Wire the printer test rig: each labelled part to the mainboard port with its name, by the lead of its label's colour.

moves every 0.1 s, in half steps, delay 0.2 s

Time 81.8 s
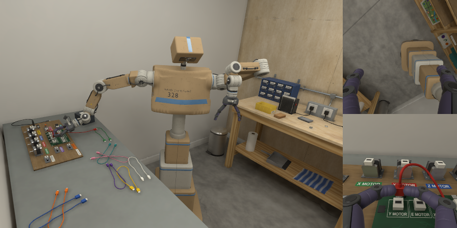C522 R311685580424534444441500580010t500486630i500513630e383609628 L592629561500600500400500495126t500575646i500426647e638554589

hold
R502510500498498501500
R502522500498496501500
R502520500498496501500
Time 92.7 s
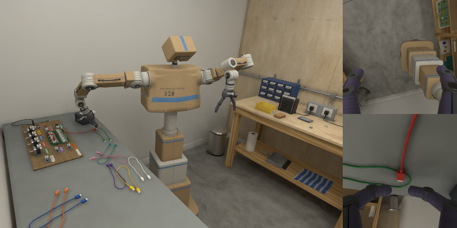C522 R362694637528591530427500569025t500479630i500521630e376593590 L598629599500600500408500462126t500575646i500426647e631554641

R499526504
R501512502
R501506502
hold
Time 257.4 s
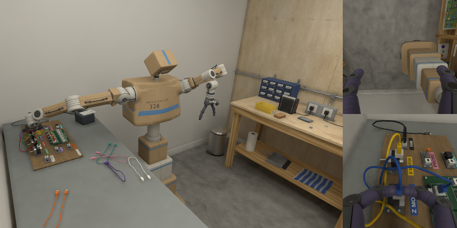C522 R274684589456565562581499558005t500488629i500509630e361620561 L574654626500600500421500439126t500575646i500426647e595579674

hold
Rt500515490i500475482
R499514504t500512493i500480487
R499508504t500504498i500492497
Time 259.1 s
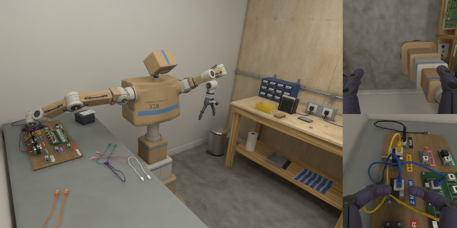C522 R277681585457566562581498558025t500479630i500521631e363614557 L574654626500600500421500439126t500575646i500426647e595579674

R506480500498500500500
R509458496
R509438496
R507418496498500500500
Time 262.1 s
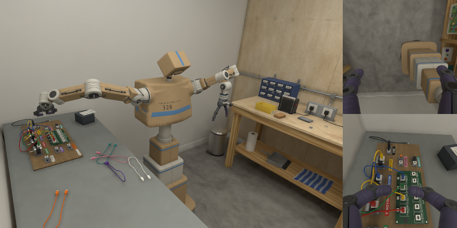C522 R310650582458567561581498559025t500479630i500521630e400592554 L605654624500600500421500439126t500575646i500426647e626579672

B539546500
B535540499
B528533499
B521525500
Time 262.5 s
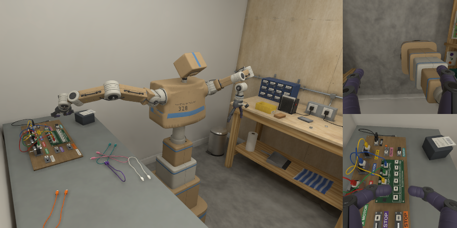C522 R335649581457567561581499558025t500479630i500521630e424593553 L630654622500600500421500439126t500575646i500426647e651579671

B512514500
hold
hold
hold
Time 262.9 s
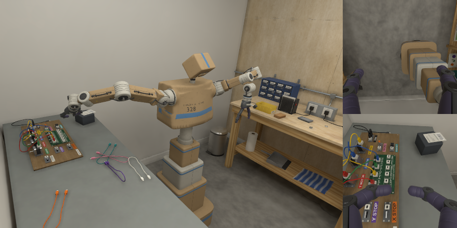C522 R345649581458567561581498558025t500479630i500521630e433593553 L639654622500600500420500439126t500575646i500426647e661579670

hold
hold
hold
hold
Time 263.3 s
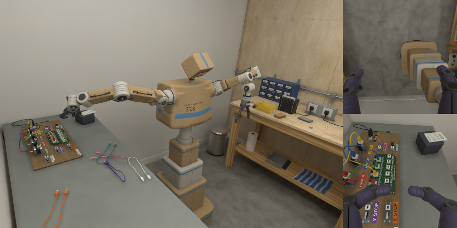C522 R344650581458567561581498558025t500479630i500521630e434593553 L639654622500600500420500439126t500575646i500426647e660579670

hold
R507502498495506503500
R516506492488514505500
R531510483477526511500
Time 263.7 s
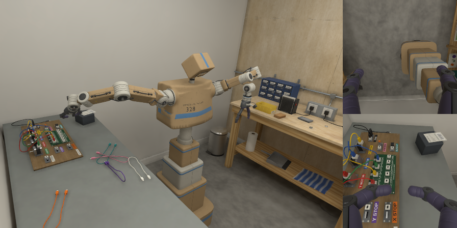C522 R344650581458568561582499557025t500479630i500521630e434593553 L638654622500600500420500439126t500575646i500426647e660579670

R543518476468538515500
R551522469465548518500
R554524464462554519500
R553526462462556519500
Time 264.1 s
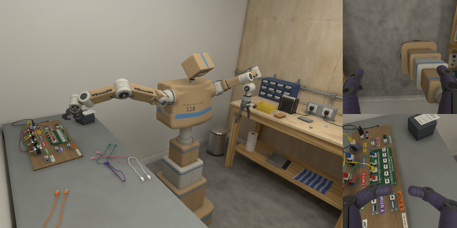C522 R352654575465576556593518533025t500479630i500521630e436588553 L639654622500600500420500439126t500575646i500426647e660579670

R553526462464556520500
R553524462466558520500
R551524461467560518500
R551526459469564519500
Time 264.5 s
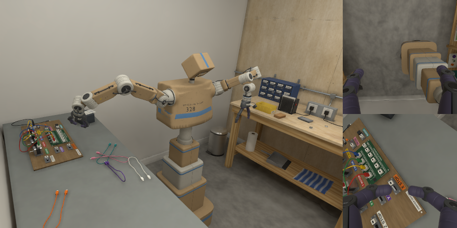C522 R364660566474585547593535488025t500479630i500521630e437583556 L639654622500600500420500439126t500575646i500426647e660579670

R549524459470564519500
R550526457472566520500
R550526457472568520500
R549526459474568520500
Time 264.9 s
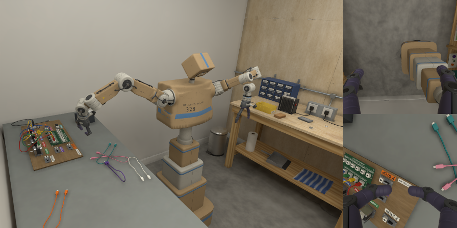C522 R374666557481591538570540441025t500479630i500521630e436580559 L639654622500600500420500439126t500575646i500426647e660579670

R549526459479568519500
R553528460481570520500
R555530460481572520500
R559532461480574522500
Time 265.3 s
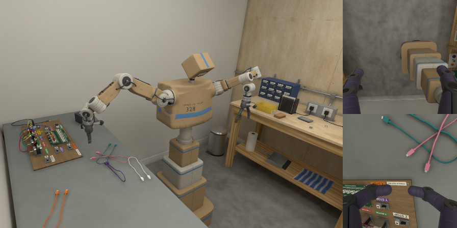C522 R385673547484594531527535410025t500479630i500521630e434581561 L639654622500600500420500439126t500575646i500426647e660579670

R559530461483572520500
R564532464485572521500e494522490
R568534467487574519500
R569534470487572519500
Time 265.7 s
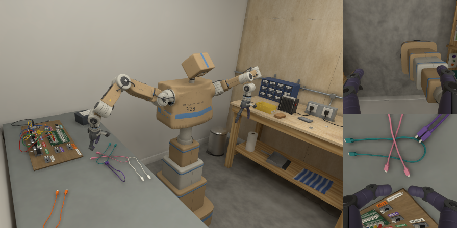C522 R398680538485595528473523406025t500479630i500521630e431585562 L639654622500600500420500439126t500575646i500426647e660579670

R569534472487568517500
R556538481490556514500
R545540486491544510500
R526532494494526507500
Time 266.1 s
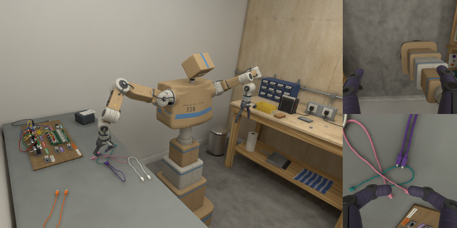C522 R411688532485595527431510428025t500479630i500521630e430592559 L639654622500600500420500439126t500575646i500426647e660579670

R511522499
R501510502
hold
hold
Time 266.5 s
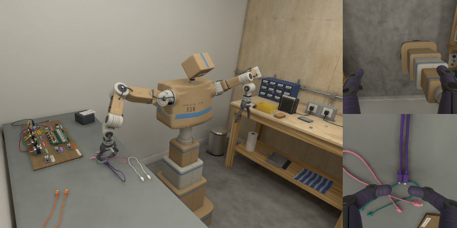C522 R415693531486595527423506437025t500479630i500521630e429596557 L639654622500600500420500439126t500575646i500426647e660579670

hold
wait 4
R487502495497500503500
R475510485495500505500
R467514482494500507500
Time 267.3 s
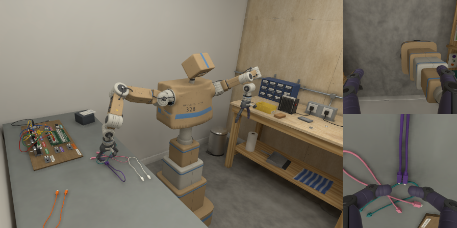C522 R413694530485595526423505436025t500479630i500521630e429597557 L639654622500600500420500439126t500575646i500426647e660579670

R471514483494498507500
R482514489
R494516499
R500510502
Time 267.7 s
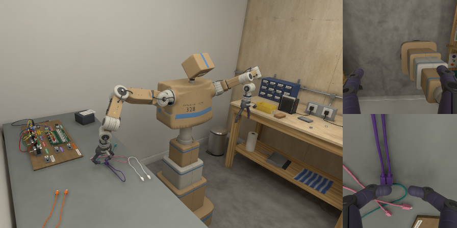C522 R408698526481596523423500436025t500479630i500521630e429600555 L639654622500600500420500439126t500575646i500426647e660579670

R501506502
R498502500
R492498498
R491496496
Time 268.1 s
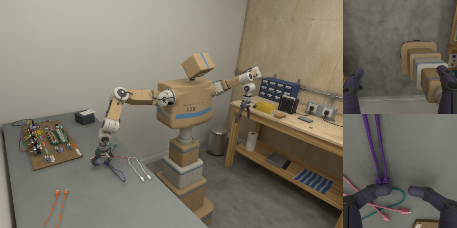C522 R407700526481596523423500436025t500479630i500521630e429602554 L639654622500600500420500439126t500575646i500426647e660579670

R491498496
R491498496
R492496498
R498490501
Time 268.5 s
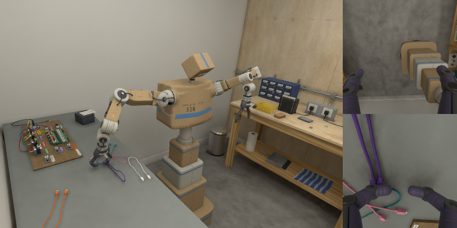C522 R405700524481596523423500436025t500479630i500521630e430604553 L639654622500600500420500439126t500575646i500426647e660579670

R503486505
R512486511
R516488518
R513490515
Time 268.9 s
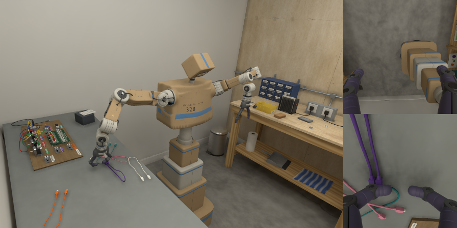C522 R406698525481596523423500436025t500479630i500521630e430602554 L639654622500600500420500439126t500575646i500426647e660579670

hold
hold
hold
R501504502
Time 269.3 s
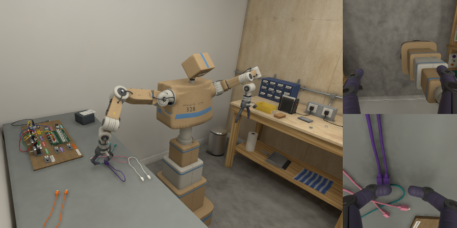C522 R407697526481596522423500436025t500479630i500521630e429600555 L639654622500600500420500439126t500575646i500426647e660579670

R501510502
R500512502
R500508502
hold
